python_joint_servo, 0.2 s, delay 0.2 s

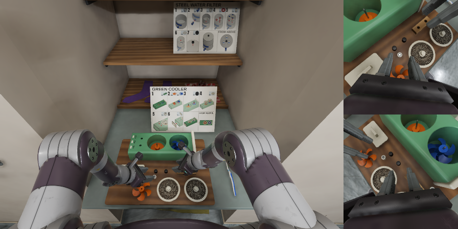R joints -10 -4 76 87 98 27 37, 398 -28 109, 29 51 -81, 87 -49 0, 34. L joints 8 -6 78 99 109 34 13, 364 113 94, 38 -48 -79, -79 -62 0, 42. Torso joints 756. Base. Camera 24 0 816, 72 0 -69, 0 -100 0
right.servo_j([-0.175, -0.073, 1.333, 1.523, 1.706, 0.469, 0.643])
right.gripper.move(0.034)
left.servo_j([0.143, -0.101, 1.358, 1.733, 1.905, 0.596, 0.229])
left.gripper.move(0.042)
torso.move(0.756)
base.move(0.000, 0.000, 0.000)

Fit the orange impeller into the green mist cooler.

right.servo_j([-0.175, -0.069, 1.344, 1.512, 1.714, 0.468, 0.634])
left.servo_j([0.389, -0.102, 1.430, 1.806, 1.848, 0.652, -0.003])
torso.move(0.759)
